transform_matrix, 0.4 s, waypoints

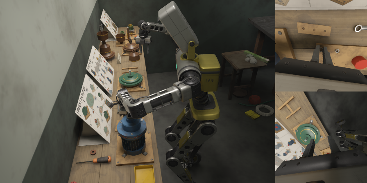R 329 -419 282, 0 0 -100, -98 19 0, 44. L 439 83 34, 0 0 -100, -12 -99 0, 12. Base. Camera 195 1229 1064, 11 -81 -57, -99 -8 -8
right matrix: -0.190 -0.982 -0.002 0.329 -0.982 0.190 0.001 -0.419 -0.001 0.002 -1.000 0.282; gripper: 0.044
left matrix: 0.993 -0.116 -0.001 0.439 -0.116 -0.993 0.002 0.083 -0.002 -0.002 -1.000 0.034; gripper: 0.012
base: 0.000 0.000 0.000

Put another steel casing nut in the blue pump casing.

left matrix: 0.998 -0.064 0.003 0.439 -0.064 -0.998 0.001 0.108 0.003 -0.001 -1.000 0.170; gripper: 0.000
base: 0.000 0.000 0.001
